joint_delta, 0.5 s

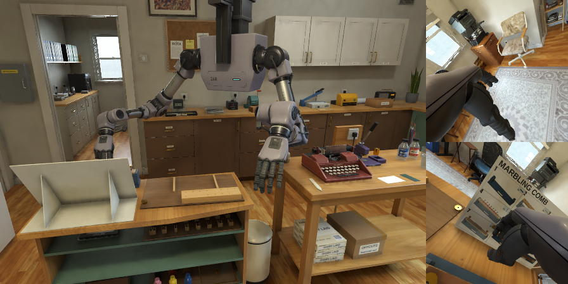R joints -1 41 97 62 -64 -36, 458 -427 1013, 0 0 -100, 80 60 0, 32, tips 15 24 124, 23 70 125, 5 70 125, -11 40 66, -27 38 60. L joints 6 21 119 18 -86 10, 488 350 1125, 0 0 -100, -100 0 0, 96, tips 15 12 123, 26 -105 124, 5 -106 125, -16 -106 122, -40 -102 103. Torso joints 666. Base. Camera 1197 568 1478, -83 -48 -30, -50 87 -1

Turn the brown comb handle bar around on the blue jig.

R478631416690547376499t500500500i500500500m500500500r500500501l500500500 L500501500501500500500t500500500 B500500500
